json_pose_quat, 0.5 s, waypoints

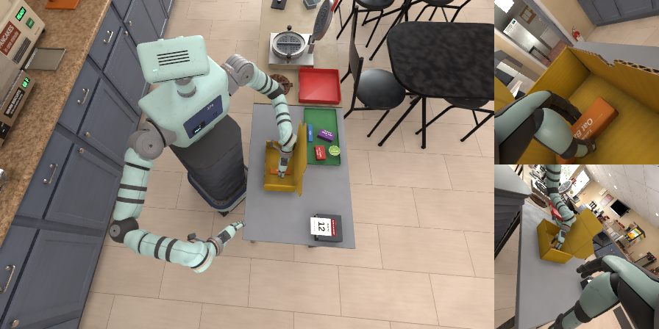R 474 -224 239, 2 18 -98, 9 98 18, 81, tips 13 -10 103, 18 89 104, 3 90 105. L 399 173 18, 1 0 -100, -65 76 0, 32, tips 13 -15 104, 18 -59 105, 3 -59 105. Base. Camera 600 -229 1171, -29 25 -93, 70 71 -3
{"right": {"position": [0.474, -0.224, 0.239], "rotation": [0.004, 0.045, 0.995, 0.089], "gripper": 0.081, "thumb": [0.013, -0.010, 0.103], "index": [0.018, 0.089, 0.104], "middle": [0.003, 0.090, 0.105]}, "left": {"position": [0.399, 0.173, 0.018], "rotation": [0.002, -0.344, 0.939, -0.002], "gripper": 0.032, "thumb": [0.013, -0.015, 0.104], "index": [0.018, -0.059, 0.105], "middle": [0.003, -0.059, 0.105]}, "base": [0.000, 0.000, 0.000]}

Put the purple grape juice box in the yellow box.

{"right": {"position": [0.474, -0.225, 0.239], "rotation": [0.003, 0.045, 0.995, 0.088]}, "left": {"gripper": 0.059, "thumb": [0.013, 0.000, 0.104], "index": [0.018, -0.076, 0.105], "middle": [0.003, -0.076, 0.105]}}
